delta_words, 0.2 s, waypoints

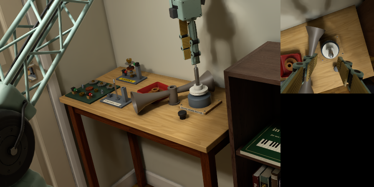R 109 570 1518, 0 100 1, 33 1 -95, 60. Camera 794, -7 42 91, 99 17 0

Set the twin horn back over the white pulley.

R left 28 up 2 away 16 cw 1
